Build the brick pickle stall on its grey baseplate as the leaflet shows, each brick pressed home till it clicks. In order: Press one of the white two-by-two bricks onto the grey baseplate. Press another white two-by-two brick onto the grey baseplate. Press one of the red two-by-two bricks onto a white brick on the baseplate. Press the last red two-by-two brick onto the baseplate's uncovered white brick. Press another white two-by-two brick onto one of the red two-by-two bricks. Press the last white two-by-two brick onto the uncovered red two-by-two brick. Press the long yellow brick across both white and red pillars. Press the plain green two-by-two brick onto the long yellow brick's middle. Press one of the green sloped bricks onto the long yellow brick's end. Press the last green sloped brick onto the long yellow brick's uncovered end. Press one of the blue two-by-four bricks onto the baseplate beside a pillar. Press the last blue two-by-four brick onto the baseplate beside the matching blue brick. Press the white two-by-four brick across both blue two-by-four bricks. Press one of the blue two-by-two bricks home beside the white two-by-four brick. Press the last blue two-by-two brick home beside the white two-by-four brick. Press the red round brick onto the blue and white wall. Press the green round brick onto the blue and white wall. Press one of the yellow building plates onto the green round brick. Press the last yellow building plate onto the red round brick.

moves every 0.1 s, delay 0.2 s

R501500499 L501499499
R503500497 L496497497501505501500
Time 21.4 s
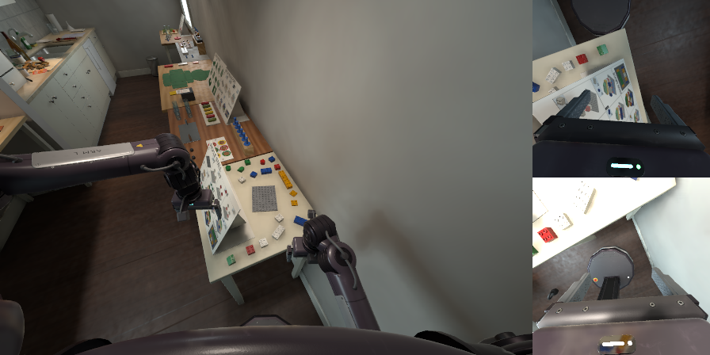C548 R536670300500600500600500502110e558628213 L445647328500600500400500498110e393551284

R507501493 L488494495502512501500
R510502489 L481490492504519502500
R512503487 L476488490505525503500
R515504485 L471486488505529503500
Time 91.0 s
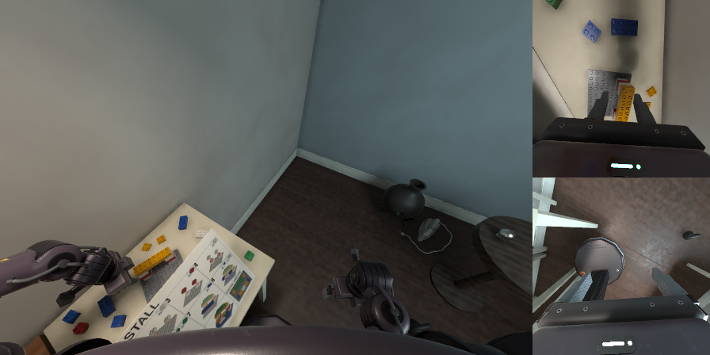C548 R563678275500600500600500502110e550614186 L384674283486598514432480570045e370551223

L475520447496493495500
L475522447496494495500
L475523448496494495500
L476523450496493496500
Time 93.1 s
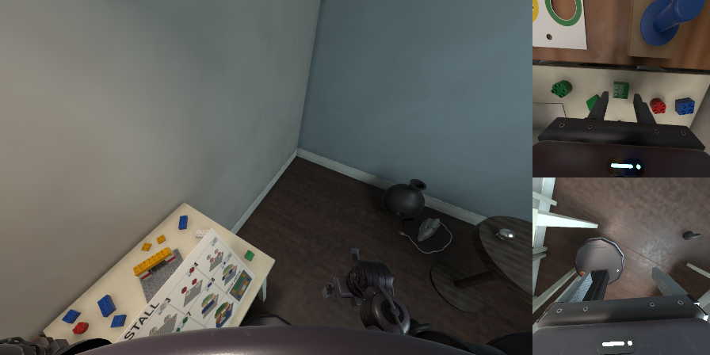C548 R563678275500600500600500502110e550614186 L361694236500600500417500556045e371550222

L501518499
L501515500
L501510500
L501505498500499500475
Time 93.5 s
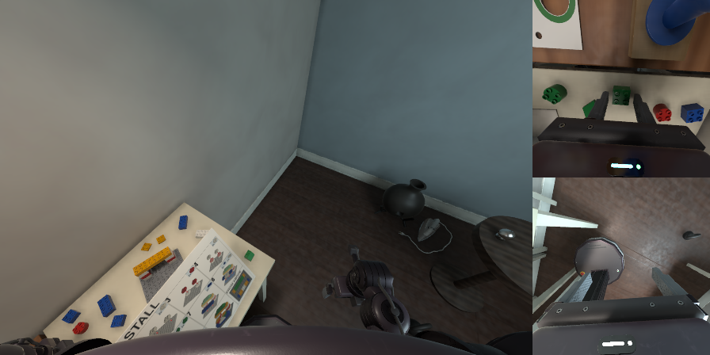C548 R563678275500600500600500502110e550614186 L361701236500600500417500556045e370557227

hold
hold
hold
hold
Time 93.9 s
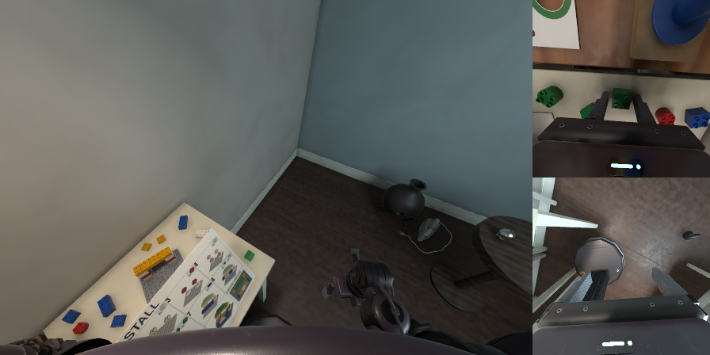C548 R563678275500600500600500502110e550614186 L361703236500600500416500555045e370558228

hold
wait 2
L501498500
L501492500
L501484501
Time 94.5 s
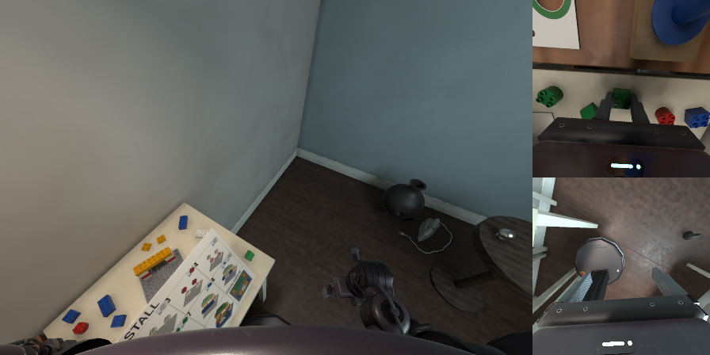C548 R563678275500600500600500502110e550614186 L361702236500600500416500555030e370558228

L505476507500502500500
L511471517500503500500
L515468527500504500500e503483483
L518468535500505500500e503488485
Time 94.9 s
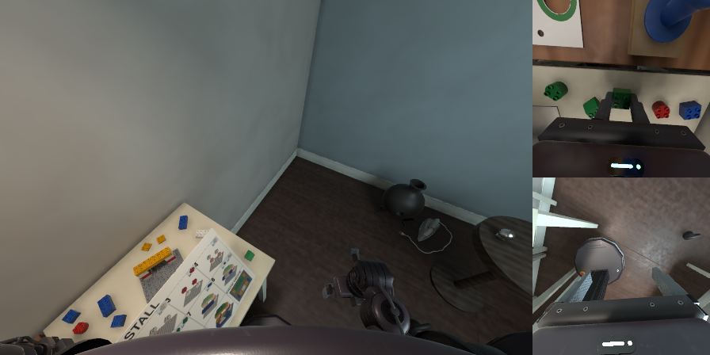C548 R563678275500600500600500502110e550614186 L362696238500600500417500556030e371553224

L522470543500506500500e502494491
L525472547500507500500
L527474550500507500500
L528477552500506500500
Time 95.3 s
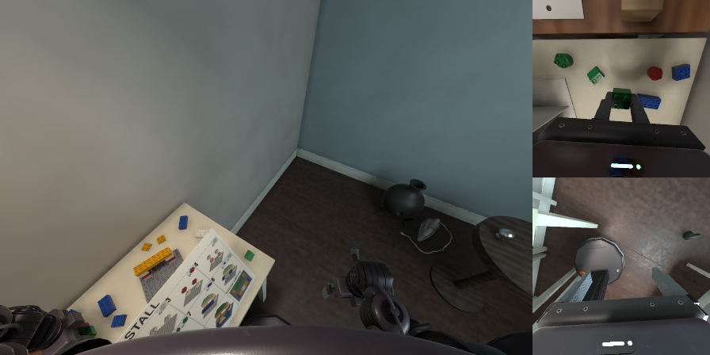C548 R563678275500600500600500502110e550614186 L371681256500600500422500563030e372546218

L528481553500506500500
L528484553500507500500
L527490552500507500500
L526498549500507500500
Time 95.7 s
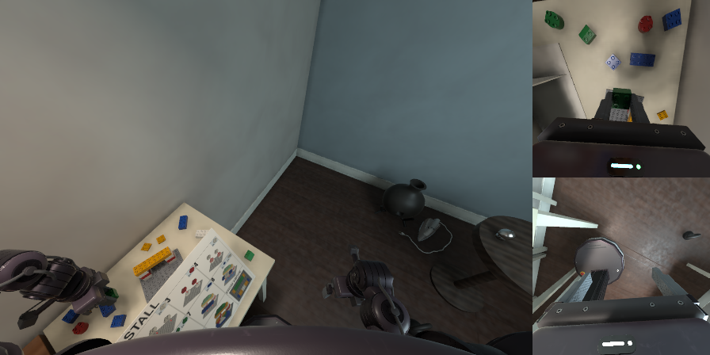C548 R563678275500600500600500502110e550614186 L381672276500600500428500570030e370551223

L521508539500505500500
L516515529500504500500
L511515518
L507513511501502501500
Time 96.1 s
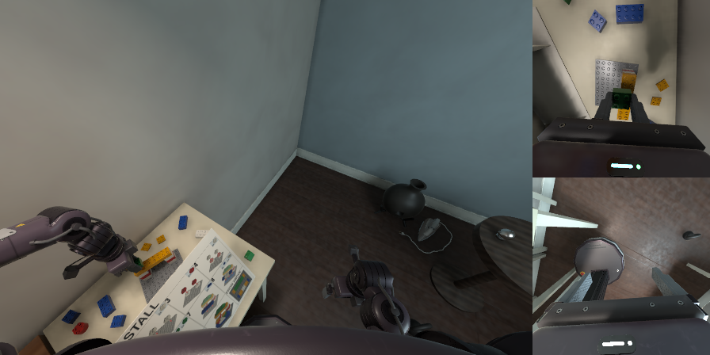C548 R563678275500600500600500502110e550614186 L391672296500600500435500576030e371562238

L504510504
L502507501
L500503499
hold
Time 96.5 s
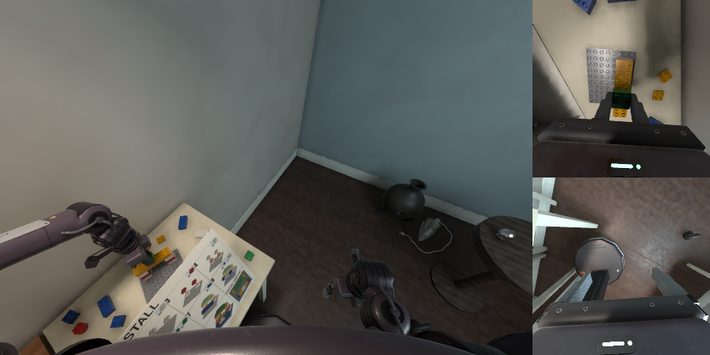C548 R563678274500600500600500502110e550614185 L395678303500600500438500578030e373567245

hold
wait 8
L501500499
L501502499
L501503499
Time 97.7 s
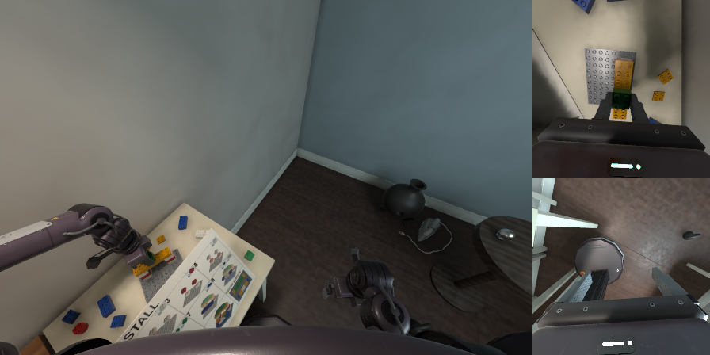C548 R563678275500600500600500502110e550614186 L394679303500600500438499578030e373568245

L501504499
L501506499
L501508499e502501507
L501507499e502501507
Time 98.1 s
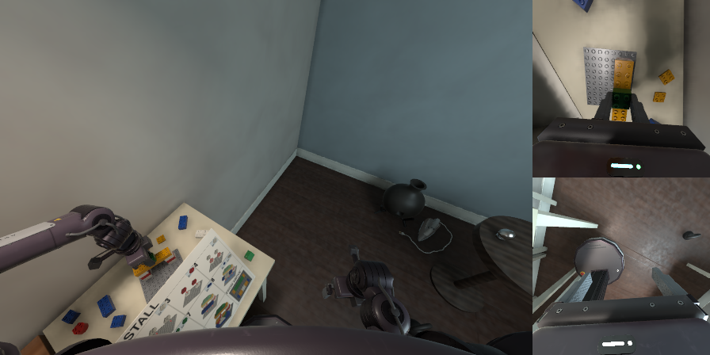C548 R563678275500600500600500502110e550614186 L394681303500600500438499578030e373568246

hold
hold
hold
L501503499500500500500
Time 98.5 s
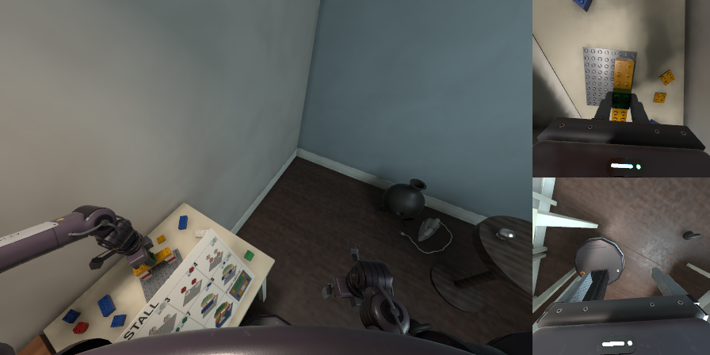C548 R563678275500600500600500502110e550614186 L394682303500600500438500578030e373568248

L501500499500500500515
hold
hold
hold
hold
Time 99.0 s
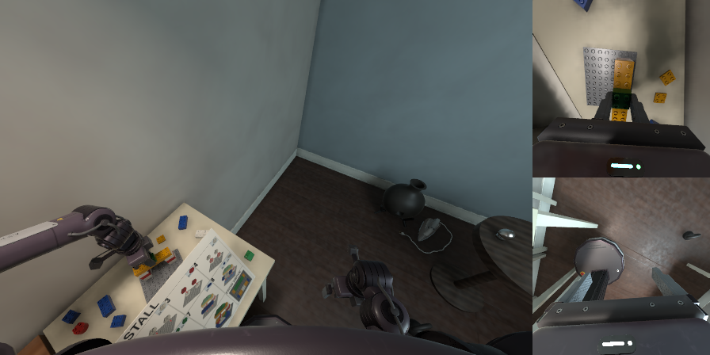C548 R563678275500600500600500502110e550614186 L394682303500600500438500578030e373568247

hold
L501496499
L501487499
L500478498500499500500
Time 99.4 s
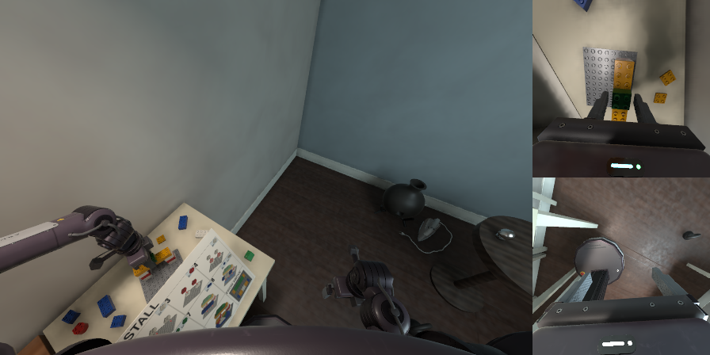C548 R563678275500600500600500502110e550614186 L395682303500600500438500578045e373568247

L498476489500495500500
L496479478500491500500
L494485469500487500500
L492493461500484500500
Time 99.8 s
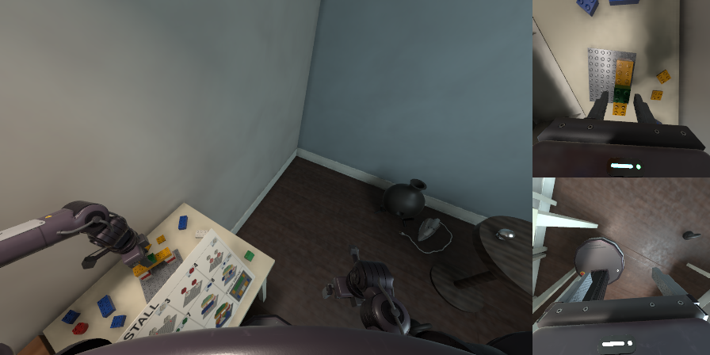C548 R563678274500600500600500502110e550614185 L394675301500600500435500576045e372564243

L490502454500481500500
L489509450500479499500
L488515449500479499500
L488520449500479500500
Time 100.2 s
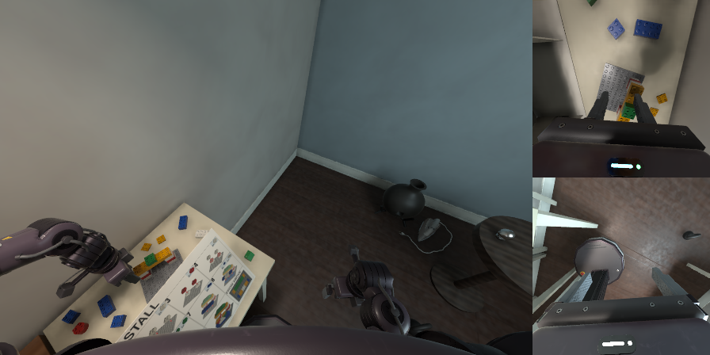C548 R563678275500600500600500502110e550614186 L390671285500600500419500559045e370556230

L489522449500479500500
L489523449500479500500
L488524449500478500500
L489523451500479500500e500500497
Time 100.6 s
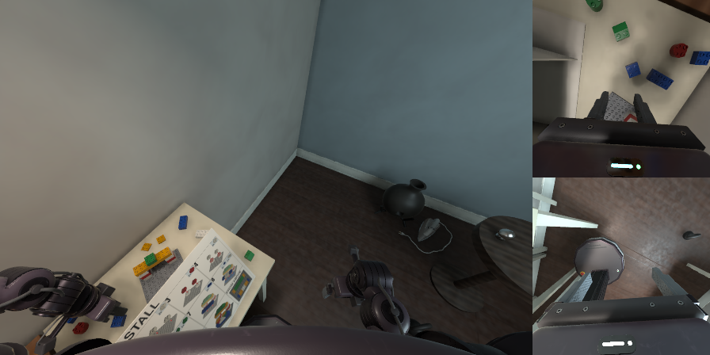C548 R563678275500600500600500502110e550614186 L385680263500600500404500529045e371549222

L491519460500483500500e500504498
L494514472501488500500
L497509480500492500500
L498505487500495500500
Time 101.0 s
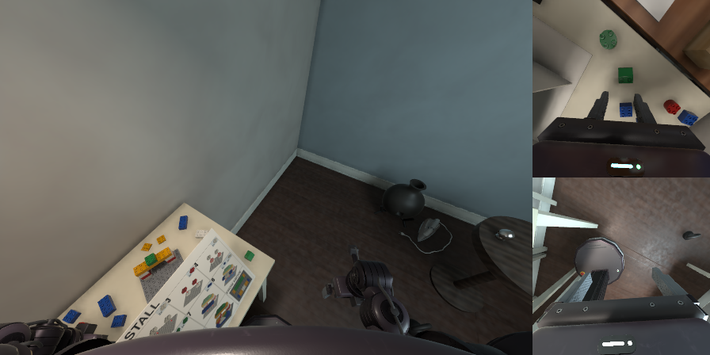C548 R563678275500600500600500502110e550614186 L379690243500600500400500499045e371549221

L500503493
L501501498500499501500
L501499499
hold
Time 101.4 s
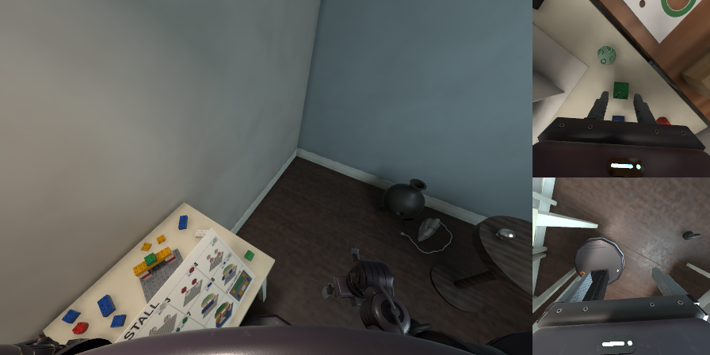C548 R563678275500600500600500502110e550614186 L378693237501600500400501490045e371550221

hold
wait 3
L501500501
hold
hold
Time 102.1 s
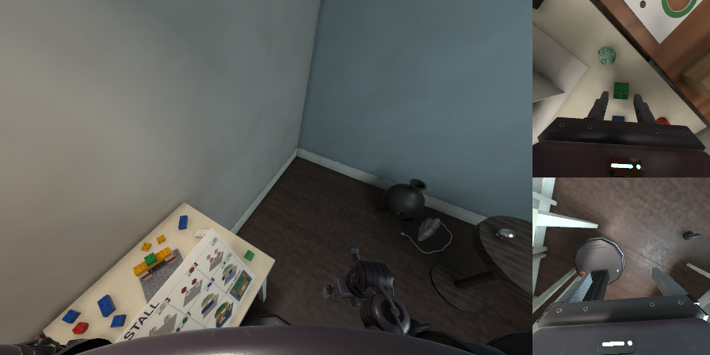C548 R563678275500600500600500502110e550614186 L378693236500600500401500490045e371550221

hold
L501508500
L501517500
L502518500
L501515499
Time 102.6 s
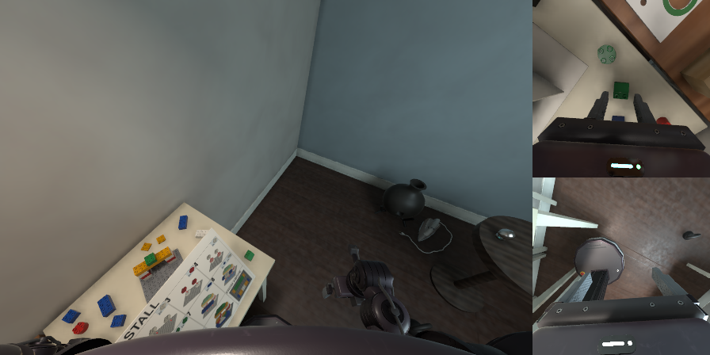C548 R563678275500600500600500502110e550614186 L378696237500600500401500490045e370553225

L501510499500501500500
L501505499500501500475
hold
hold
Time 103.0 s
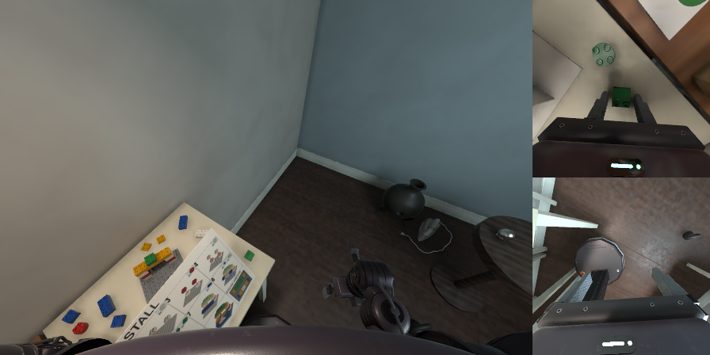C548 R563678275500600500600500502110e550614186 L378702237500600500400500490045e370557227

hold
hold
hold
L501498500
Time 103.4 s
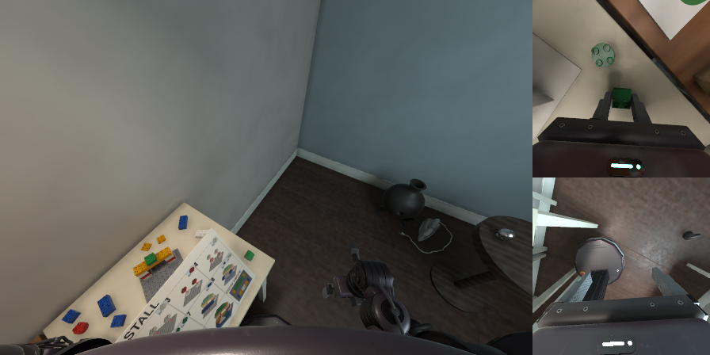C548 R563678275500600500600500502110e550614186 L378702237500600500400500491031e370558228

L501492500
L501484501
L503475508500505500500
L504470518500511500500
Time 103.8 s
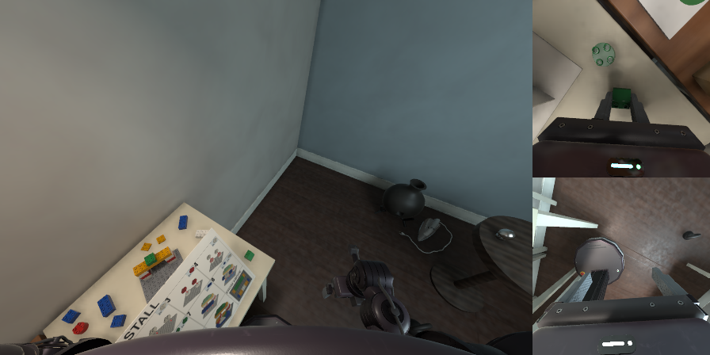C548 R563678275500600500600500502110e550614186 L378700237500600500400500491030e370555225

L505466529500516500500
L507465538500519500500
L508466546500523500500
L508468552500525500500
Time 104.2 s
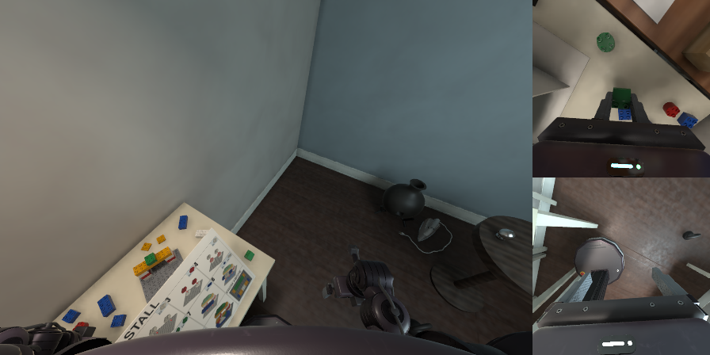C548 R563678275500600500600500502110e550614186 L380688245500600500400500506030e371548220

L509472556499526500500
L510477558499526500500
L510485558500526500500
L510494555500525500500
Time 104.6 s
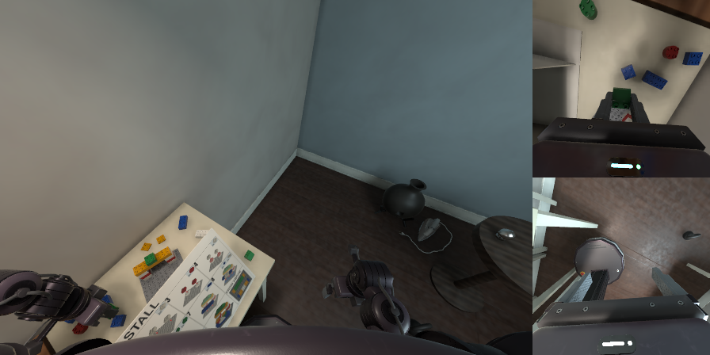C548 R563678275500600500600500502110e550614186 L383675267500600500409500541030e371547221

L508505544500520501500
L506513532501514501500
L504514521501510500500
L503512512500507500500
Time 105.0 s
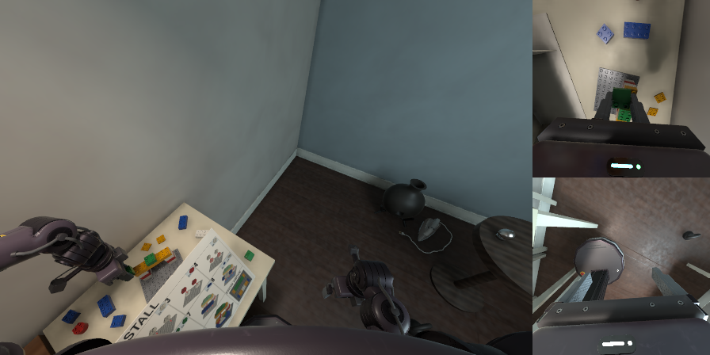C548 R563678275500600500600500502110e550614186 L386672290500600499430501571030e370558233

L502509505
L502507500
L501504499501500500500
hold
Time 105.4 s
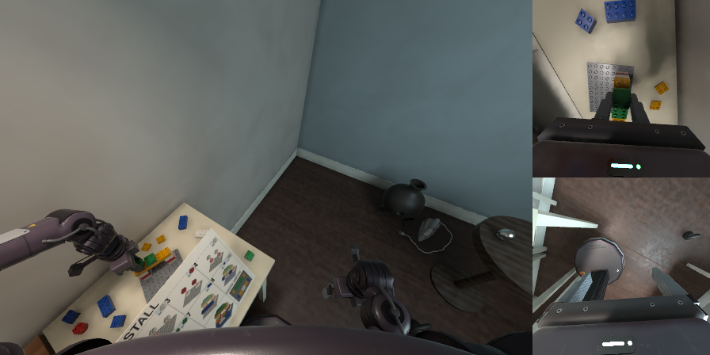C548 R563678275500600500600500502110e550614186 L387678297500600499438501579030e371564240

hold
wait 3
L502498499
hold
hold
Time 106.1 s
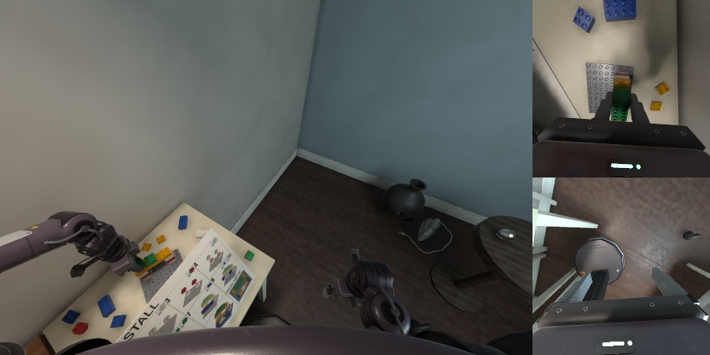C548 R563678275500600500600500502110e550614186 L387679297500600500438500579030e371565240

hold
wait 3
L502500500e501499506
L504501501
L504501502
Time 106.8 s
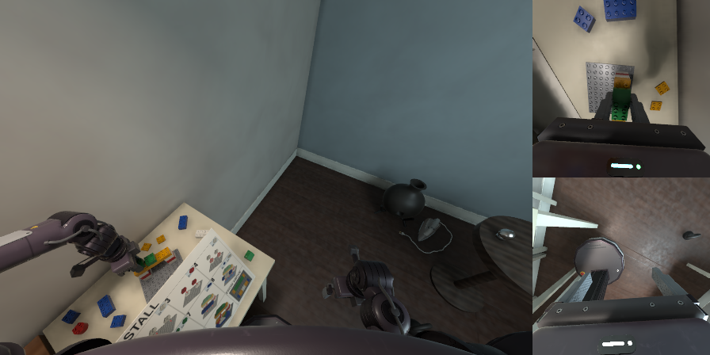C548 R563678275500600500600500502110e550614186 L388679297500600500438500579030e371565240

L502502499
L501502499
L501503498
L501506499
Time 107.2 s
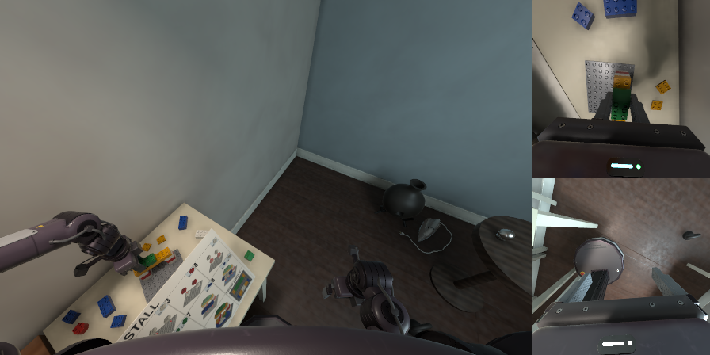C548 R563678275500600500600500502110e550614186 L388680298500600500438500578030e372565242

L501508499
L501507499
hold
hold
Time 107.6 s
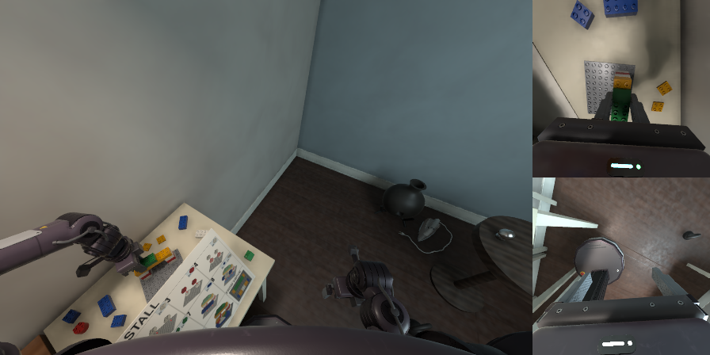C548 R563678275500600500600500502110e550614186 L388682299500600500438500578030e371566243

L501503499
L501500499500500500515
hold
hold
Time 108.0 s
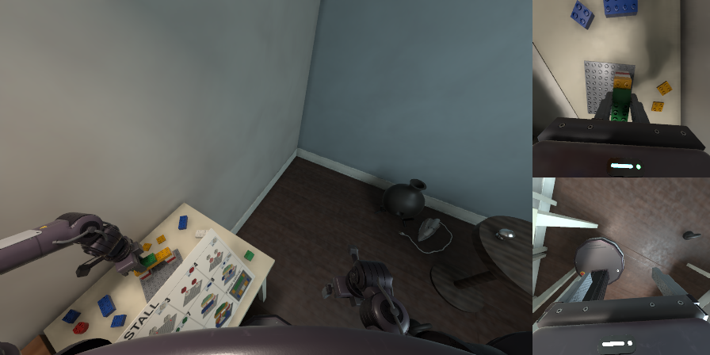C548 R563678275500600500600500502110e550614186 L388682298500600500438500578030e372566243

hold
hold
L501498499
L501496499
L501488499
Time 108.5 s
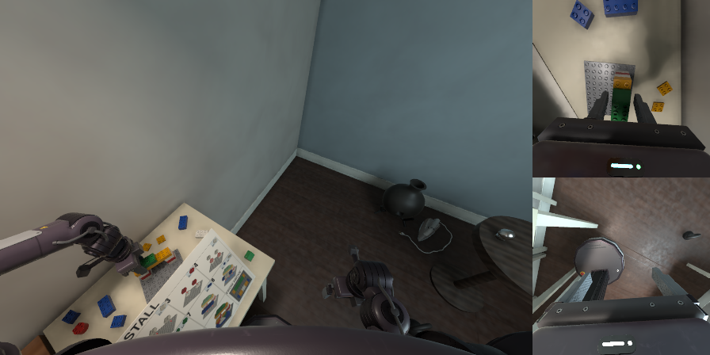C548 R563678275500600500600500502110e550614186 L389682298500600500438500578045e372566242

L502479501
L509475507499503501500
L518476514498507503500
L527480523498510504500
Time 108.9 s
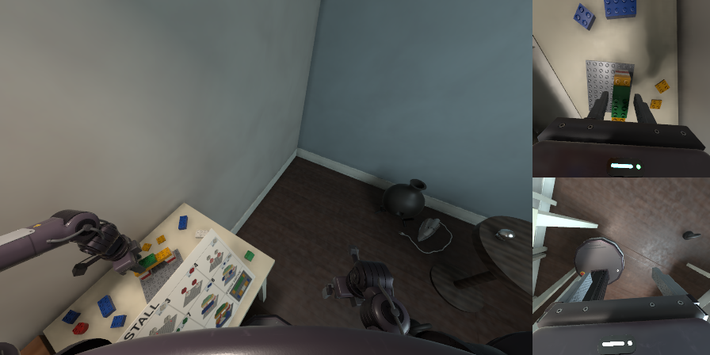C548 R563678275500600500600500502110e550614186 L389677298500600500438500578045e371564241

L534484529497511504500
L540491533496513505500
L544499536497514506500e525517554
L548505536498515507500e533510560
